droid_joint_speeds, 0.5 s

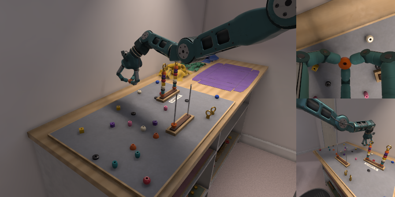R joints 19 55 41 37 -67 112, 708 -150 106, 17 -6 -98, -75 -65 -9, 20, tips 0 -19 136, 15 9 135, -16 9 135. Torso joints 666. Base. Camera 45 607 510, 53 -73 -44, -80 -59 2

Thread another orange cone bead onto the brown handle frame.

[0.00, 0.00, -0.02, 0.00, 0.01, -0.01, 0.96, 0.000, 0.000, 0.000, 0.000, 0.000, 0.000, 0.000, 0.000, 0.000, 0.084, 0.000, 0.000, 0.000]
